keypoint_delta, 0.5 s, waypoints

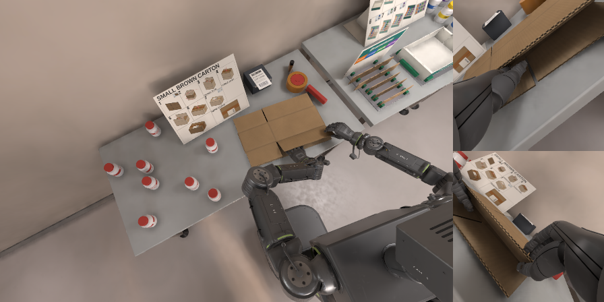R 429 1016 429, -43 82 38, -62 -57 54, 8, tips 13 28 104, 18 51 105, 4 47 106, -10 44 102, -24 46 92. L 284 1069 314, 8 100 6, 41 2 -91, 25, tips 46 -87 63, 22 -121 81, 4 -129 85, -15 -122 82, -34 -104 70. Base. Camera 1061, -7 95 32, 100 8 0

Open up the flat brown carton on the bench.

R500500500495495505505504496t504534483i499478489m500487492r500499500l501499500 L500502501495500510508502482t500500500i500500500m501512512r500500500l500500501 B500500500
